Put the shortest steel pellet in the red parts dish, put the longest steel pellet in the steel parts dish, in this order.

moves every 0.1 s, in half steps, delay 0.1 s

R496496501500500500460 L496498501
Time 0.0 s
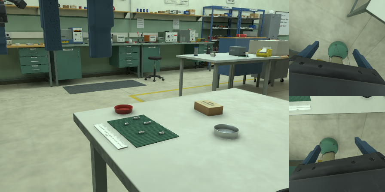C515 R481506317500600500566500425110e479470192 L395515423500600500566500425110e285478481

R498500508500500500460
R499506521500502500460 L498498499
R502516547500504500460 L498498499
R505526575500506500460
R508534593500506500476
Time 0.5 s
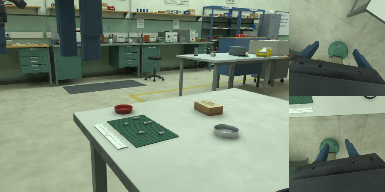C515 R482509325500600500564500423031e483469200 L395515423500600500566500425110e285478481

R508538604501506498500e539492605
R509540602501506498500e534492608
R506540603501506498500
R507542601501506498500
R508544604503506499500
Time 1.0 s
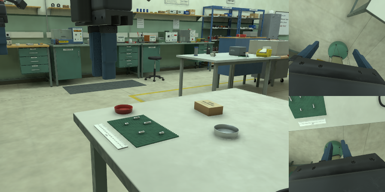C515 R485521352500600499559499420028e492468226 L395515423500600500566500425110e285478481

R509548602502506501500
R509548600502506501500e515514608
R508550599501506498500e511516613
R509554595501506498500e507520607
R508558593501506498500
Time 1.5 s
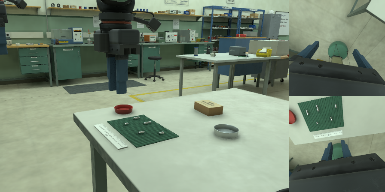C515 R488534378500600499555499416028e495471252 L395515424500600500566500425110e285478481

R509562594503506499500
R507560582503506499500
R508558566503506499500
R506544546501506498500
R503530528
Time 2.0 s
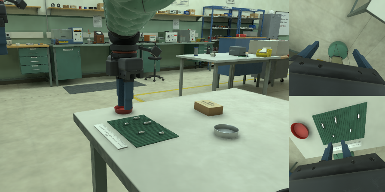C515 R490550398500600499550499414028e495479272 L395515424500600500566500425110e285478481

R500514513503502499500
R499504502
hold
R501496498500500500500
hold
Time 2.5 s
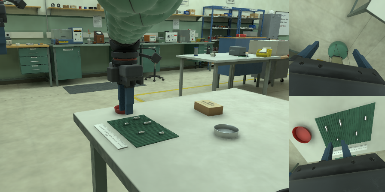C515 R490552400500600500550500413028e494480274 L395515424500600500566500425110e284478481

R501504498
R499512496
R500522494
R502528494
R501530496
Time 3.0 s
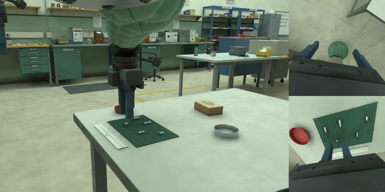C515 R490557399500600500550500413028e495482274 L395515424500600500566500425110e285478481

R499524497e498516518
R498514499e498508514
R499508497
R499506497
hold
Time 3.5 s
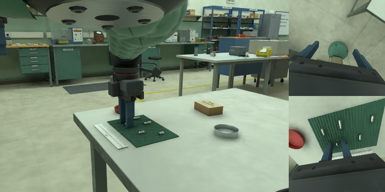C515 R490561399500600500550500413028e494483274 L395515424500600500566500425110e285479481

R499500497500502500472
hold
R499496497500500500500
hold
hold
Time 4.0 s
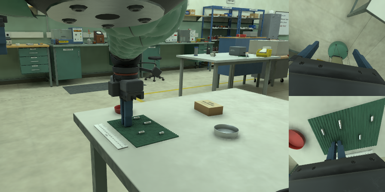C515 R490561399500600500549500413007e494483274 L395515424500600500566500425110e285479481

hold
hold
hold
R499496496
R499494496
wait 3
R498482499
R498464506
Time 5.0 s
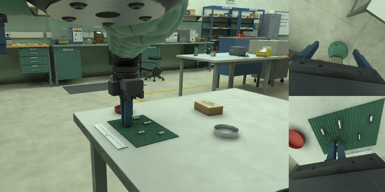C515 R490561399500600500549500413007e495483274 L395515424500600500566500425110e285479481

R494444530
R489438560
R483452589
R483474604
R484500600
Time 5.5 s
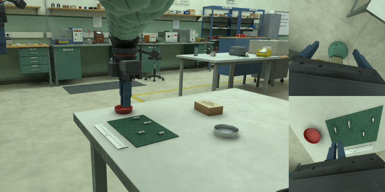C515 R488549413500600499549500413007e491479290 L395515423500600500566500425110e285479481

R487512584e469518601
R491516554e476518572
R493514527e484516543
R498510508
hold
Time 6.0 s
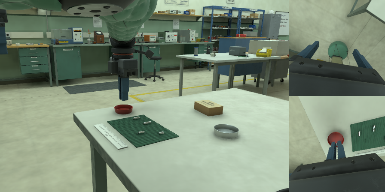C515 R486553429500600500549500413007e487481303 L395515424500600500566500425110e285479481

hold
R499498497
hold
hold
hold
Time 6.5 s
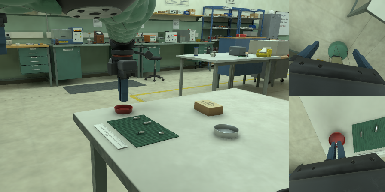C515 R486553430500600500549500413007e487481304 L395515424500600500566500425110e285479481

R502498494
hold
hold
hold
R499504497
R498512499
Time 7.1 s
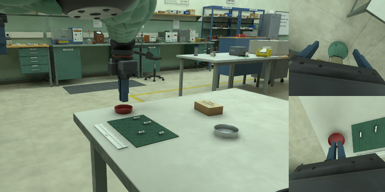C515 R486553430500600500549500413007e487481303 L395515424500600500566500425110e285479481

R498522499
R499524497
R499522497
R499516497
R499510497
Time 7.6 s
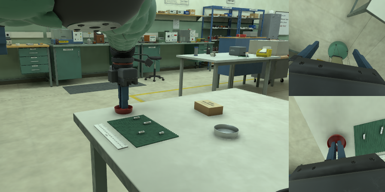C515 R486560430500600500549500413007e487484304 L395515424500600500566500425110e285479481

R501504498502500501510
R501500498
R499498496500500500500
hold
hold
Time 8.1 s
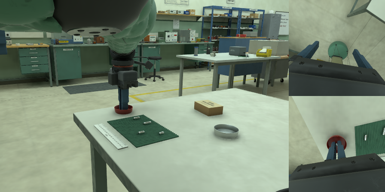C515 R486561430500600500549500413007e487485304 L395515424500600500566500425110e285479481

hold
hold
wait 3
R501486498
R502470494500500500511
R510452482
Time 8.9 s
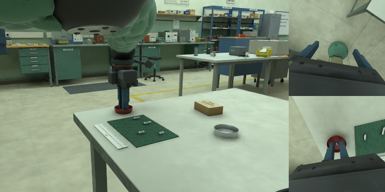C515 R486558430500600500549500413017e487484304 L395515424500600500566500425110e285479481

R523442463
R539448439
R549464421
R556482413
R555496417e516500438
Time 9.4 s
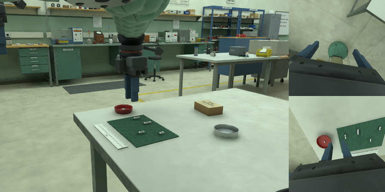C515 R496548414500600500549500413028e492479288 L395515423500600500566500425110e285479481

R546508429e512510449
R538512441e509512461
R524516459
R514510477
R504504489
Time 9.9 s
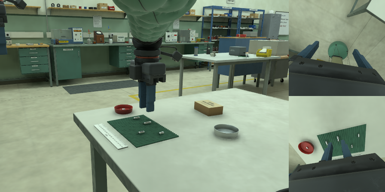C515 R504552402500600500549500413028e494480276 L395515424500600500566500425110e285478481

R499500496
hold
hold
R499498497
hold
R498498499
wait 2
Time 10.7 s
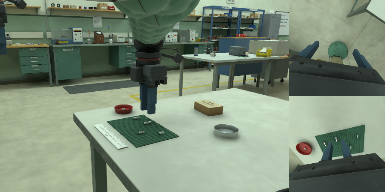C515 R505552401500600500549500413028e494480276 L395515424500600500566500425110e285478481

hold
R499506497
R499516497
R498526499
R498530499
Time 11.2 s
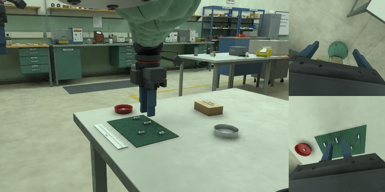C515 R504556401500600500549500413028e494482276 L395515424500600500566500425110e285478481

R499528497
R501522498
R501512498
R499508497
hold
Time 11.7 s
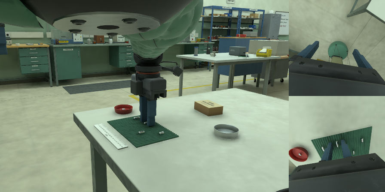C515 R505561401500600500549500413028e494484276 L395515424500600500566500425110e285478481

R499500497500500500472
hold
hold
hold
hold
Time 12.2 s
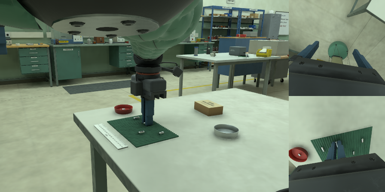C515 R504561401500600500549500413007e494485276 L395515424500600500566500425110e285478481

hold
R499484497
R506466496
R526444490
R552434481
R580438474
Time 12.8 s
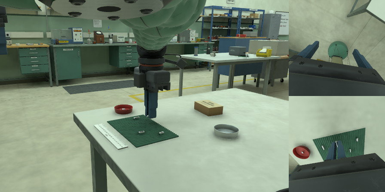C515 R510552400500600500549500413008e494481274 L395515424500600500566500425110e285478481

R597456468e499492502
R604476466e498496506
R608486466
R610500465
R604510466
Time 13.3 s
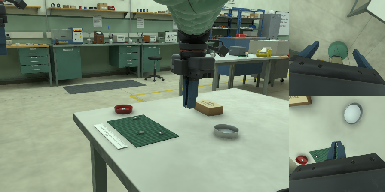C515 R537547392499600500549500413007e495479272 L395515424500600500566500425110e285479481

R590522470
R573526476
R547526484
R526520490
R510508495
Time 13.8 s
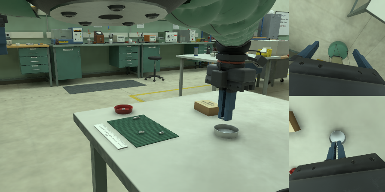C515 R554553386500600500549500413007e495484274 L395515423500600500566500425110e285479481

R501500498
hold
hold
hold
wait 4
R498502499
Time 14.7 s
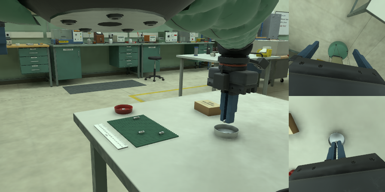C515 R554554386500600500549500413007e495484274 L395515423500600500566500425110e285479481

R498510499
R498520499
R498524499502502501500
R498524499
R499518497
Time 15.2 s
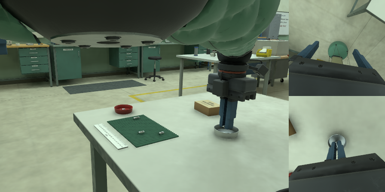C515 R554559387499600500549501413007e495487275 L395515423500600500566500425110e285479481

R499510497
R498502499501500498510
R498500499
hold
hold
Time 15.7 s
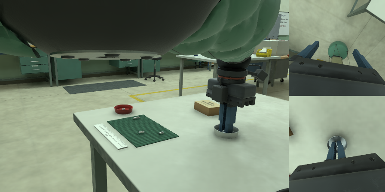C515 R554561387500600501549500413017e495488274 L395515423500600500566500425110e285479481

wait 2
R498484499
R499466497
R497440497
R493416496500500500540e498470518
R484404491500500500540e498464506
